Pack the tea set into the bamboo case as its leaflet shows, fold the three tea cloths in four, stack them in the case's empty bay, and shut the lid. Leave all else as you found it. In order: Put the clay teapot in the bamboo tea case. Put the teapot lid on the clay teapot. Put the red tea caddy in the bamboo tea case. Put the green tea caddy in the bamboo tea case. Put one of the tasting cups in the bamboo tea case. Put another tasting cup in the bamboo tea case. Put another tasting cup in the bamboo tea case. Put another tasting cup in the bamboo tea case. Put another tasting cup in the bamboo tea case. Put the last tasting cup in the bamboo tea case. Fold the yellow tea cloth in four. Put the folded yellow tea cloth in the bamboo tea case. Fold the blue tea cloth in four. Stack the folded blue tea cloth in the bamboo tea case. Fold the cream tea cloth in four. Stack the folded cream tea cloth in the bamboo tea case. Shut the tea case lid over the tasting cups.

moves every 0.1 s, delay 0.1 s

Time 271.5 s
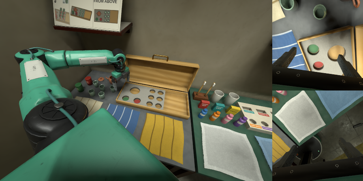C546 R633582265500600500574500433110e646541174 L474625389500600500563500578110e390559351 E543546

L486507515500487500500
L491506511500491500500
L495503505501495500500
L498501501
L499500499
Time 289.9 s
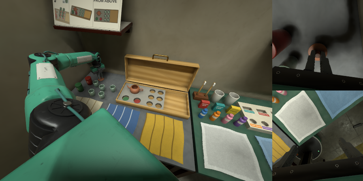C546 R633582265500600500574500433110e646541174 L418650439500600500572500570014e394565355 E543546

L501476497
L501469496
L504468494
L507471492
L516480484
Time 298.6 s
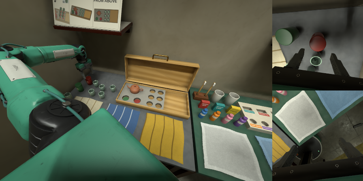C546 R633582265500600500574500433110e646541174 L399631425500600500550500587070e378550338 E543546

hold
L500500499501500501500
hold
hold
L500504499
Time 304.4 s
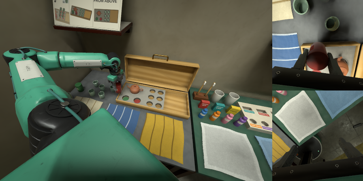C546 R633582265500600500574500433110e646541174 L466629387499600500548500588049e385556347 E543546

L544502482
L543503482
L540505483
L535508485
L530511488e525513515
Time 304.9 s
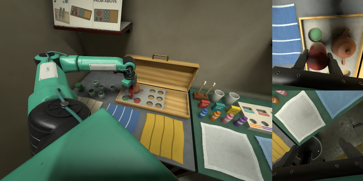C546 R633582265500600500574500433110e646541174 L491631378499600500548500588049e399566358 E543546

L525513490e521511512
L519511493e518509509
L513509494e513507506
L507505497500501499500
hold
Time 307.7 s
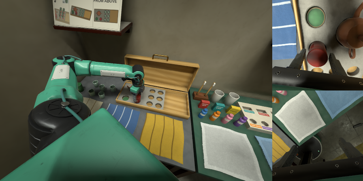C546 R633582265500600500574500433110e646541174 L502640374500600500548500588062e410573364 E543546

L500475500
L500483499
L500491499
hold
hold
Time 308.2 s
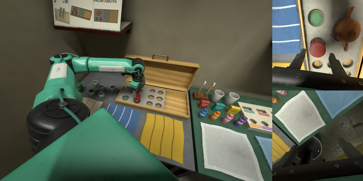C546 R633582265500600500574500433110e646541174 L502631374500600500548500588062e409571364 E543546

hold
L491500502500500500503
L481499504500500500506
L468498507
L460497508
L456498510
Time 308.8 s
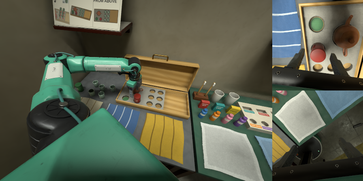C546 R633582265500600500574500433110e646541174 L495630375500600500548500588068e403568361 E543546

L456501510500499500500
L456502511500498500500
L456502511500498500500
L456502512500498501500
L456502512500498501500
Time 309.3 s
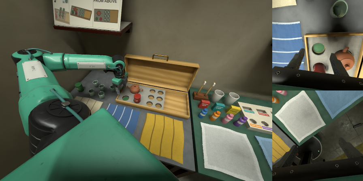C546 R633582265500600500574500433110e646541174 L472630381500600500546500589068e387558348 E543546

L456502511500498500500
L455502511e481485476
L456502510500499500500
L456502511500498500500
L456502511500498500500
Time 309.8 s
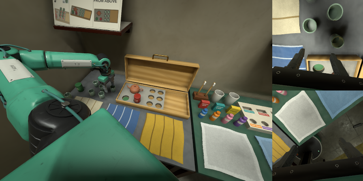C546 R633582265500600500574500433110e646541174 L452631387500600500544500590068e377549336 E543546

L456502512500498500500
L456502511501498500500
L456502511
L456502511500498500500e492495485
L456502512
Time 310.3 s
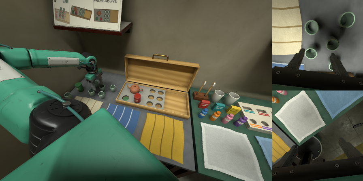C546 R633582265500600500574500433110e646541174 L427631393500600500541500591068e372542327 E543546

L456502511500498500500
L456502511
L456502511500498501500
L456502511
L456502511501498500500
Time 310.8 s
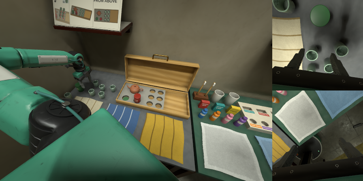C546 R633582265500600500574500433110e646541174 L404632400500600500538500592068e369540322 E543546

L458502511e498502497
L465501509500499500500e499505500
L475501506e500503501
L487501503500499501500e500501500
hold
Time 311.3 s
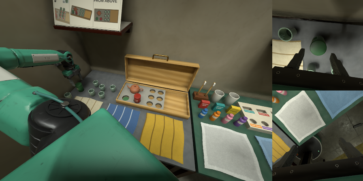C546 R633582265500600500574500433110e646541174 L385633405501600500536500593068e369541321 E543546

hold
hold
hold
L500504499
L500508499500500500497
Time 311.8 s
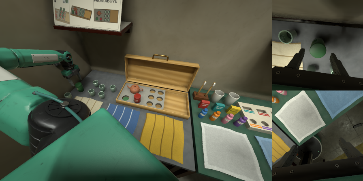C546 R633582265500600500574500433110e646541174 L384633405500600500535500594068e369541321 E543546

L500515499
L500520499
L500522499
L500521500
L499517499
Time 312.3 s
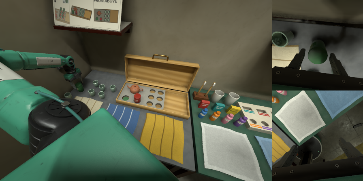C546 R633582265500600500574500433110e646541174 L384641405500600500535500594065e370543324 E543546

L500512499
L500506499
hold
hold
hold
L500500499500500500497
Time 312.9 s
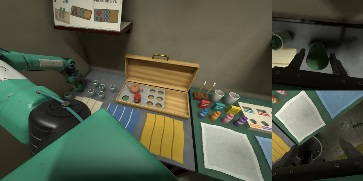C546 R633582265500600500574500433110e646541174 L384646405500600500535500594065e371544327 E543546

hold
L500500499500500500497
hold
L499501499501500500497
hold
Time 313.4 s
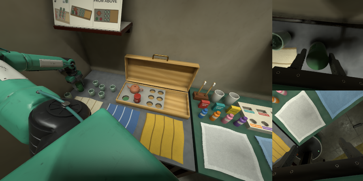C546 R633582265500600500574500433110e646541174 L384646405500600500535501594056e371544327 E543546

L500500499500500500497
hold
L500500499500500500497
hold
L499501499500500500497
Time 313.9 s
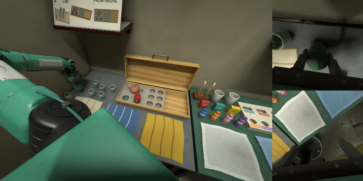C546 R633582265500600500574500433110e646541174 L384646405500600500535500594050e371544326 E543546

hold
L500501500500500500497
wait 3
L500494499
L501486499
L501477498
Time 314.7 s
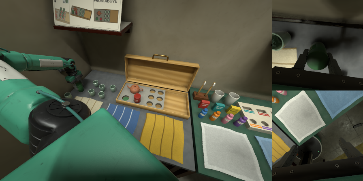C546 R633582265500600500574500433110e646541174 L384645405499600500535501594049e371544326 E543546

L502471498e494495487
L504469498
L510472497
L521481493
L533491490
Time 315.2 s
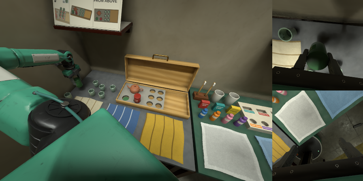C546 R633582265500600500574500433110e646541174 L386631405499600500535500594049e369540321 E543546

L540497488
L543499488
L544499487e501502503
L544500487e502505506
L543499488e503506508
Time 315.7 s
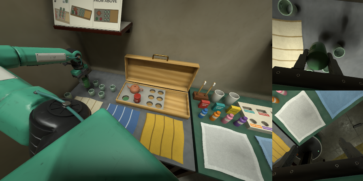C546 R633582265500600500574500433110e646541174 L404628400499600500535500594049e369539321 E543546

L543499488
L543500487
L544500487500501499500
L543501487500502499500
L544502487500503500500
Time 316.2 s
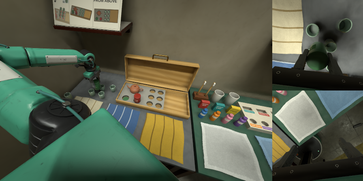C546 R633582265500600500574500433110e646541174 L429628394500600500536500593049e372542327 E543546

L544503487500504500500
L543504488500505500500
L543504488500505499500
L543503488500504499500
L543503488500504500500
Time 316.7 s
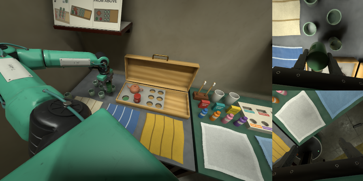C546 R633582265500600500574500433110e646541174 L449629388499600500542500591049e378549338 E543546

L542504488500504500500
L540506488500504500500
L535507489
L528510491500502499500
L521513492
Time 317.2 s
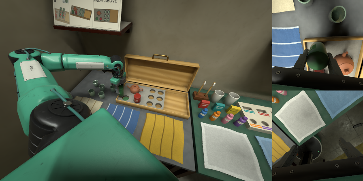C546 R633582265500600500574500433110e646541174 L471631383500600500548500588049e388559349 E543546

L514512494
L510509495
hold
hold
hold
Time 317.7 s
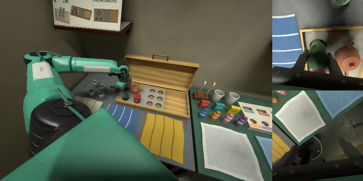C546 R633582265500600500574500433110e646541174 L480636380500600500549500587049e393563354 E543546

hold
L500502499
L499504499
L499507499
L499510500
L499512499
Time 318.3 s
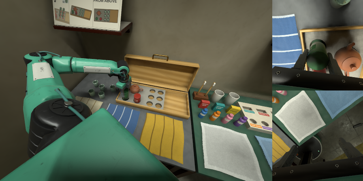C546 R633582265500600500574500433110e646541174 L480637380500600500549500587049e393563354 E543546

L499512499
L500510499
L500508499
hold
L500502499
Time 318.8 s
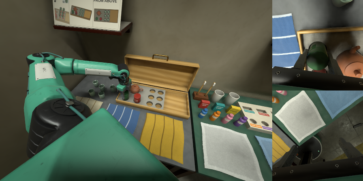C546 R633582265500600500574500433110e646541174 L480643380500600500549500587049e394565354 E543546

hold
hold
L499500499500500500512
hold
hold
hold
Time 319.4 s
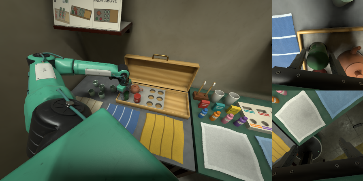C546 R633582265500600500574500433110e646541174 L480643380500600500549500587061e394565354 E543546

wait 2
L500495500
L500488500
L500478499
L500473499
L499476499
L500483500
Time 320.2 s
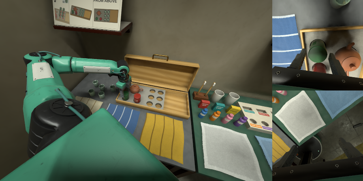C546 R633582265500600500574500433110e646541174 L480635380500600500549500587061e393563353 E543546

L500491500
hold
hold
hold
L490500499
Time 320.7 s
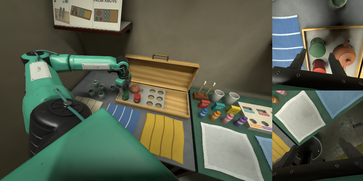C546 R633582265500600500574500433110e646541174 L480631380500600500549500587061e392562353 E543546

L479499499
L466497500
L457497501
L452499501501499501500e473478471
L452501500501499502500e476479470
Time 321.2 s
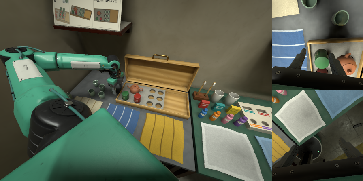C546 R633582265500600500574500433110e646541174 L465630380500600500549500587061e384555345 E543546

L453502501501499502500e480480472
L451504500501498503500e482479472
L451504501502498503500
L451505501502498504500
L452505501502499504500
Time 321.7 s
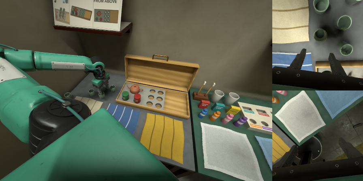C546 R633582265500600500574500433110e646541174 L443631381496600502546500589061e373544330 E543546

L452505501501499504500
L452505501502498503500
L451505501502498503500e492487477
L451504501502498504500
L452504501502498504500
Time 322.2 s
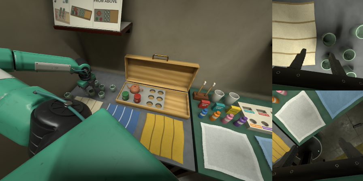C546 R633582265500600500574500433110e646541174 L415634382489599505544500590061e368535318 E543546

L452505501502498504500
L452505501502499503500
L451505501502499503500e496494485
L451505500501498503500e496496486
L452505500501498504500e497496489
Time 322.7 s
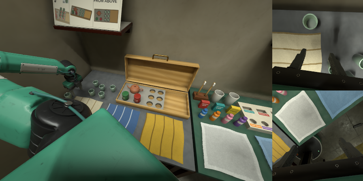C546 R633582265500600500574500433110e646541174 L390636382483598508541500591061e366530309 E543546

L454504501502499504500e498497491
L462503501502499503500
L472503500501499502500
L485502500
hold
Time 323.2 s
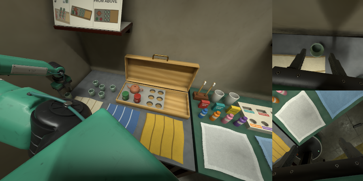C546 R633582265500600500574500433110e646541174 L372637383478597509539500592061e365529305 E543546

hold
hold
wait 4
L500506499501500500497
L500511499
L500518499500500500500
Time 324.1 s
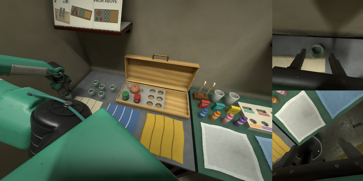C546 R633582265500600500574500433110e646541174 L370638383478597510539500592058e365529306 E543546

L499522500500500500497
L498520500
L499514499
L500507499
hold
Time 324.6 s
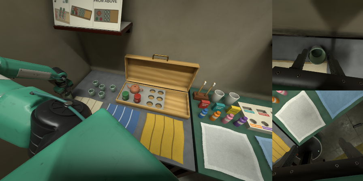C546 R633582265500600500574500433110e646541174 L370647383478597510539500592055e366532310 E543546

hold
hold
L499500499500500500497
hold
L500501499500500500497
L500501499
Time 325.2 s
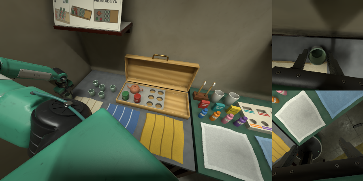C546 R633582265500600500574500433110e646541174 L370648383478597510539500592052e366532311 E543546

L500501499500500500497
hold
L500500499500500500497
hold
L500500499500500500497
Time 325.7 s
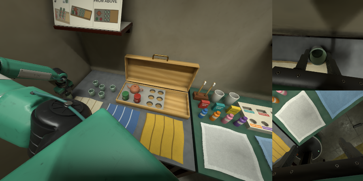C546 R633582265500600500574500433110e646541174 L370648383477597510539500592043e366532311 E543546

hold
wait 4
L500493499
L500485499e497496489
L501474499e497493485
L503467499e497489481
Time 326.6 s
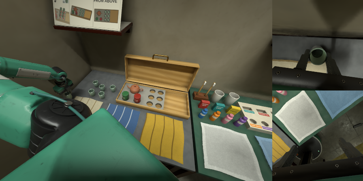C546 R633582265500600500574500433110e646541174 L370645383477597509539500592042e366531309 E543546

L509468499500501500500
L518474498500503500500
L530484498500506500500
L540491498500508500500
L546495497500509500500
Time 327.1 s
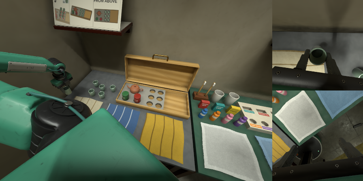C546 R633582265500600500574500433110e646541174 L378630383478597511543500590042e366526303 E543546

L547496497500509500500e501503508
L546496497500509499500e501507510
L546496497500509499500e502507512
L546496497500509500500e503507515
L547496497500509500500e504509518
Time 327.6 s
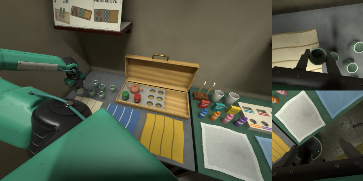C546 R633582265500600500574500433110e646541174 L402628382480597514557500582042e367528308 E543546

L546496497500509500500e504511519
L546496497500509499500
L546496497500509499500
L546495497500509500500
L546496497500509500500
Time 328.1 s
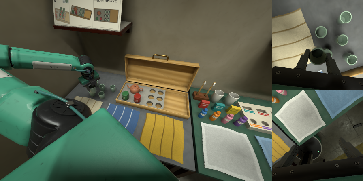C546 R633582265500600500574500433110e646541174 L423625381482597517568500573042e369533319 E543546

L546496497500509500500
L546496498500509500500
L546496498500509500500
L546498499500509499500
L546500499500509499500
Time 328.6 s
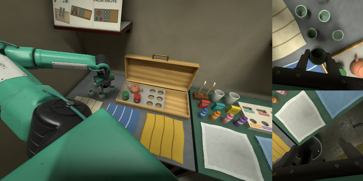C546 R633582265500600500574500433110e646541174 L450622380485597520580500560042e376544334 E543546

L546501500500508500500
L547501500500508500500
L547500500500508500500
L547500500501508500500
L546500500501508499500e537525527
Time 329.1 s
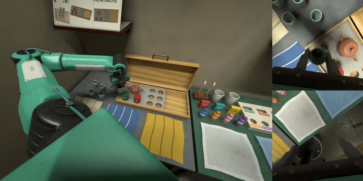C546 R633582265500600500574500433110e646541174 L475622380488597521588500547042e390560351 E543546

L546501500500508499500
L546500500500509500500
L547501500500509500500
L547501500501508500500
L547501500501508500500
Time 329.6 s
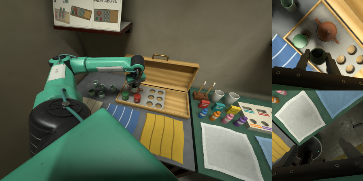C546 R633582265500600500574500433110e646541174 L497622380491597522594500535042e411573364 E543546

L546502502500508499500
L545503505500507499500
L543507510500506500500
L542510514501506500500
L541512516501505499500
